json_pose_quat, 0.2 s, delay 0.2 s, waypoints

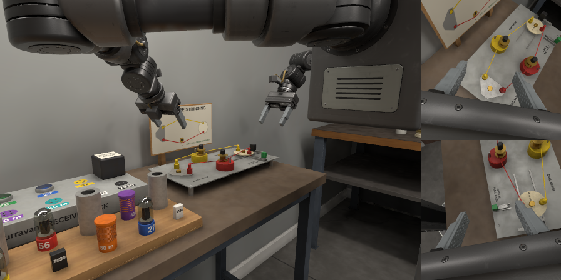R 435 -162 176, 0 64 -76, 100 1 0, 77. L 557 202 192, 33 -64 -69, -89 -46 -1, 77. Base. Camera -110 659 309, 71 -67 -21, -68 -73 0
{"right": {"position": [0.435, -0.162, 0.176], "rotation": [0.243, -0.661, -0.667, -0.243], "gripper": 0.077}, "left": {"position": [0.557, 0.202, 0.192], "rotation": [0.201, 0.784, -0.481, 0.336], "gripper": 0.077}, "base": [0.000, 0.000, 0.000]}

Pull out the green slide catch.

{"done": true}
